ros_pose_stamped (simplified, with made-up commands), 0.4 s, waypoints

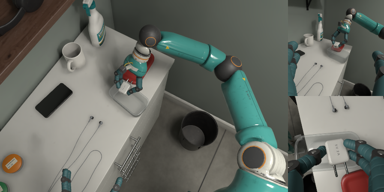R 565 -294 110, 14 52 -84, 97 -23 1, 30, tips 0 -24 145, 12 21 145, -12 25 146. L 460 36 251, 36 -93 -7, -93 -36 7, 126, tips 0 75 145, 12 -74 147, -12 -74 147. Camera 319 23 962, 18 -35 -92, -87 -49 2
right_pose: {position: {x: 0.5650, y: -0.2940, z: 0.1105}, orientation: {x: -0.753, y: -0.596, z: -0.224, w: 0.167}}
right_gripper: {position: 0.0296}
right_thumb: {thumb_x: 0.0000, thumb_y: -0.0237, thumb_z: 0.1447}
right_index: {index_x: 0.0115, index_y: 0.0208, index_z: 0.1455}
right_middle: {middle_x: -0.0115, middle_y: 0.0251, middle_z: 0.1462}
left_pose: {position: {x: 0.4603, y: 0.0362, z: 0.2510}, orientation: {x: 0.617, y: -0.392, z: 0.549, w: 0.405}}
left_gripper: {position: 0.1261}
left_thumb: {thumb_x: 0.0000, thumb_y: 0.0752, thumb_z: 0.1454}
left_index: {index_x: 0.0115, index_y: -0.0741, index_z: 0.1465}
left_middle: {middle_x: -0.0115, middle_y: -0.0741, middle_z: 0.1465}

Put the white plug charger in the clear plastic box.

right_pose: {position: {x: 0.5475, y: -0.2769, z: 0.1105}, orientation: {x: -0.744, y: -0.609, z: -0.212, w: 0.175}}
right_gripper: {position: 0.0144}
right_thumb: {thumb_x: 0.0000, thumb_y: -0.0107, thumb_z: 0.1407}
right_index: {index_x: 0.0115, index_y: 0.0147, index_z: 0.1434}
right_middle: {middle_x: -0.0115, middle_y: 0.0121, middle_z: 0.1422}
left_pose: {position: {x: 0.4604, y: 0.0364, z: 0.2509}, orientation: {x: 0.618, y: -0.392, z: 0.549, w: 0.405}}
